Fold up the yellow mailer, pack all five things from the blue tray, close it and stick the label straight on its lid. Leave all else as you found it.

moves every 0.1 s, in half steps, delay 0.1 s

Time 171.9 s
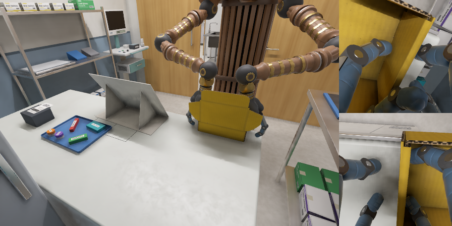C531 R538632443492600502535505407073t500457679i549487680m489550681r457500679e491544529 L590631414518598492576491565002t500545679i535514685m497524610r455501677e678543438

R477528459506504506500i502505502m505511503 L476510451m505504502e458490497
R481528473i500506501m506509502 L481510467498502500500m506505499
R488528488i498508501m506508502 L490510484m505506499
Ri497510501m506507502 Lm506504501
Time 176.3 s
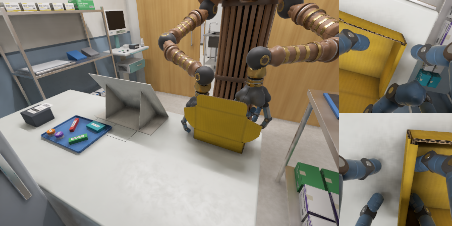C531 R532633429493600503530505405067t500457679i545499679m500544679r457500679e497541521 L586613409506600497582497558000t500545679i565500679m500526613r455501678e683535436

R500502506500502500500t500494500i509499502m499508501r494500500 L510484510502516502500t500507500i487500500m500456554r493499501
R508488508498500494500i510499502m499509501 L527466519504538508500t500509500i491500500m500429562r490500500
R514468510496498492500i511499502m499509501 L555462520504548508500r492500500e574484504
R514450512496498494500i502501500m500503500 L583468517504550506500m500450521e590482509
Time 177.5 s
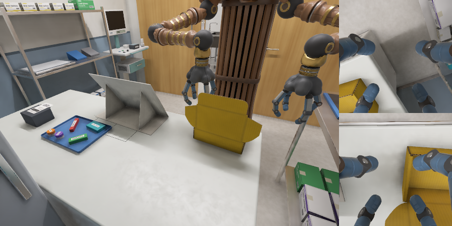C531 R534598445498600500529500404079t500451679i549500679m499550679r451500679e480528535 L636605411499600500599501485089t500554679i555500679m500446679r445500679e734527449

R426410556504532498500e458462555 L542498501500512498500e524492515
R414414551504536500500e462462555 L514500502
R409416547502538500500e466462555
R413420545502538500500e470460553 L498498502
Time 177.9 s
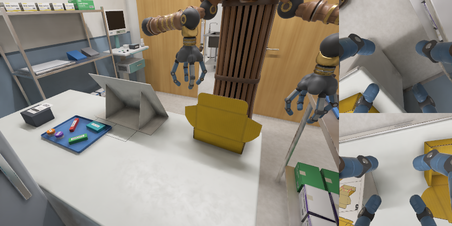C531 R520578457499600500508500400079t500451679i549500679m499550679r451500679e470520548 L647604411500600500597500474089t500554679i555500679m500446679r445500679e743525455

R429432538502532500500e475444543
R447448530502522500500e481438535 L500498502500500500500
R469468519502512500500e491460518
Re498484502
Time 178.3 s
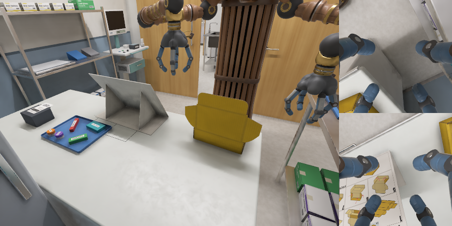C531 R506565465499600500486500401079t500451679i549500679m499550679r451500679e464509560 L647604411500600500597500474089t500554679i555500679m500446679r445500679e742525455

L500500502
hold
R500498502500502500500
hold
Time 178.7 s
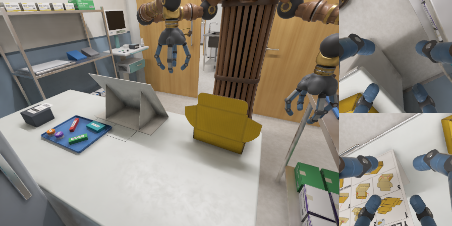C531 R503562466499600501483501402079t500451679i549500679m499550679r451500679e464507561 L647604411500600500597500474089t500554679i555500679m500446679r445500679e742525454

L500498504
L502496506
hold
hold
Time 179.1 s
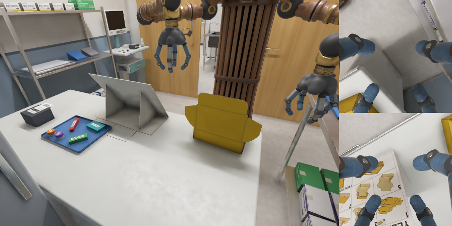C531 R503562466499600501482501402079t500451679i549500679m499550679r451500679e464507561 L647604411500600500597500474089t500554679i555500679m500446679r445500679e743525455

hold
B502498502
B506491506
B512482513
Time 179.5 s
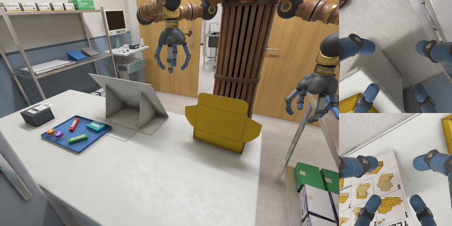C531 R503562465499600501482501402079t500451679i549500679m499550679r451500679e463507560 L648604411500600500597500475089t500554679i555500679m500446679r445500679e743525455

B519474519
L492498502 B525466524
B530459528
B534455533
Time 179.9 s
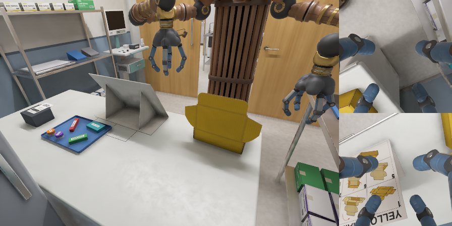C531 R497562457499600501487501401079t500451679i549500679m499550679r451500679e452507549 L644604410500600500598500480089t500554679i555500679m500446679r445500679e736525458

B537451536
B539448538
B540447539
B540448539
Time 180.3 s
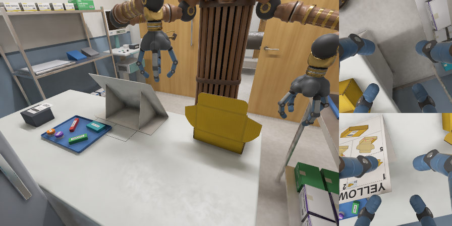C531 R485562435499600501499501400079t500451679i549500679m499550679r451500679e432507525 L636604407500600500600500492089t500554679i555500679m500446679r445500679e724525465

B538449538
B536452536
B533456532
B528462528
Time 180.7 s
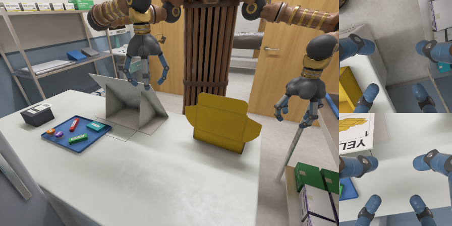C531 R476563414499600501511501401079t500451679i549500679m499550679r451500679e413507497 L629604403500600500600500503089t500554679i555500679m500446679r445500679e710525471

B523469523
B517476517
B511484511
hold
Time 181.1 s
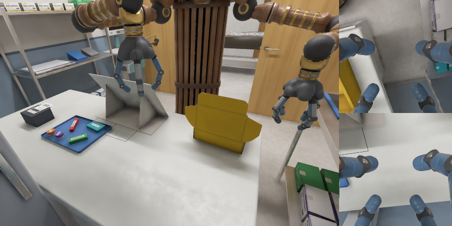C531 R471563402499600501517501401079t500451679i549500679m499550679r451500679e403507478 L626604400500600500600500509089t500554679i555500679m500446679r445500679e701525474

hold
hold
hold
hold
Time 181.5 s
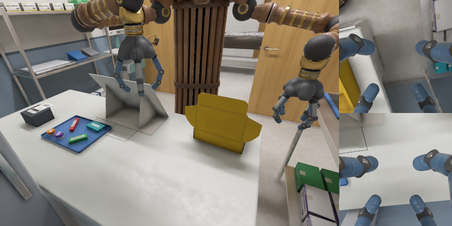C531 R472562402499600501517501402079t500451679i549500679m499550679r451500679e401507476 L626604401500600500600500510089t500554679i555500679m500446679r445500679e700525475

hold
hold
hold
hold
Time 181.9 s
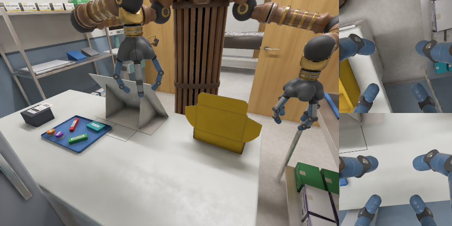C531 R472563401499600501517501402079t500451679i549500679m499550679r451500679e402507476 L626604400500600500600500510089t500554679i555500679m500446679r445500679e700525474

hold
R470516507500504500500
R438536512500510500500
R411554519500514498500e462534555
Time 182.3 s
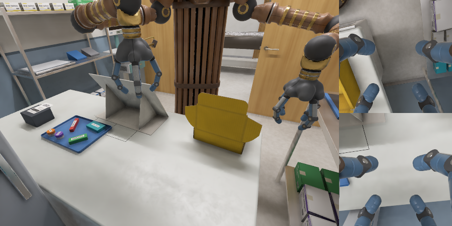C531 R468565402499600501515501401079t500451679i549500679m499550679r451500679e401508478 L626604400500600500600500510089t500554679i555500679m500446679r445500679e700525474

R395562521498516498500e458532565
R389566521498518500500
R391566521498518500500
R391566521500518500500e472534563
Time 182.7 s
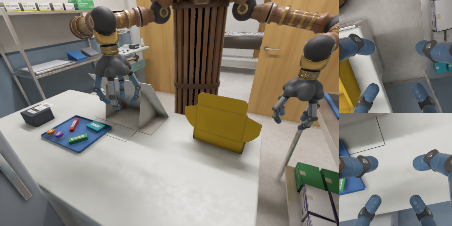C531 R445579406500600501503501400079t500451679i549500679m499550679r451500679e391516492 L626604400500600500600500510089t500554679i555500679m500446679r445500679e700525474

R391566521500516502500
R391564521500516502500
R391566521498518500500e486534552
R391566521498518500500e488528550
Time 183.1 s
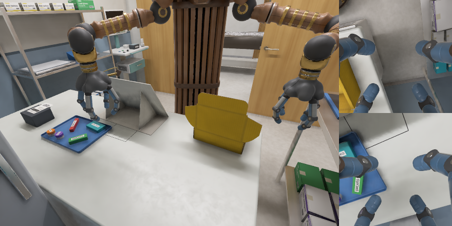C531 R421594410500600501490501401079t500451679i549500679m499550679r451500679e386524506 L626604400500600500600500510089t500554679i555500679m500446679r445500679e700525474

R391564521498518502500e491528544
R393562521498518502500e495528536
R401560519498516502500e499528526
R422548514498512502500e501520518
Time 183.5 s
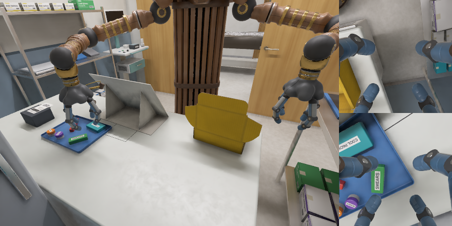C531 R398608415501600500477501403079t500451679i549500679m499550679r451500679e383530517 L626604400500600500600500510089t500554679i555500679m500446679r445500679e700525474

R446532512500508502500
R474514507500504502500
hold
hold
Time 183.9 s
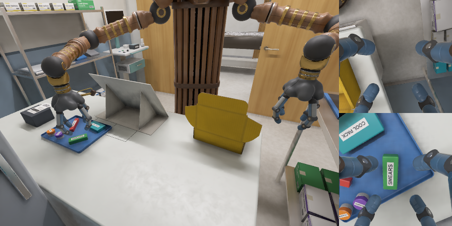C531 R387615416501600500472501404079t500451679i549500679m499550679r451500679e383533520 L626604400500600500600500510089t500554679i555500679m500446679r445500679e700525474

hold
hold
R500498502
R498496502
hold
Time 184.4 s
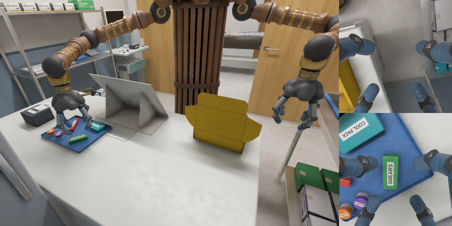C531 R387615416500600500472500404079t500451679i549500679m499550679r451500679e383533520 L626604400500600500600500510089t500554679i555500679m500446679r445500679e700525474

hold
hold
R488522500500502500500t500502500i497500500m501496499r503500500
R476544501t500508498i488500497m501487496r512500497
R476554501498502500500t500503499i496500499m500495498r504500499
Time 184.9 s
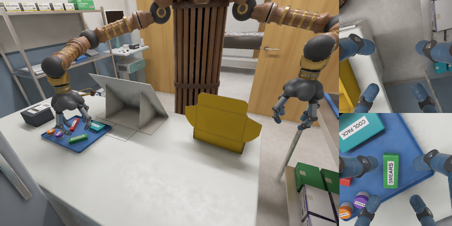C531 R386616416500600500471500404078t500451679i549500679m500549679r451500679e384534520 L626604400500600500600500510089t500554679i555500679m500446679r445500679e700525474

R480552501498502500500t500509497i487500496m500487496r512500496
R486544502t500497501i505500502m500506502r495500502e510518490
R496532502e508512490
R500526502e506510492
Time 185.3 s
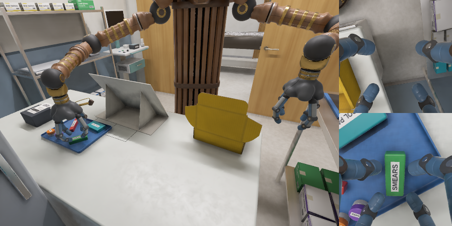C531 R381628416501600500470500405060t500459677i539500676m500538676r461500676e386539519 L626604400500600500600500510089t500554679i555500679m500446679r445500679e700525474

R500526502
R500516502
hold
hold
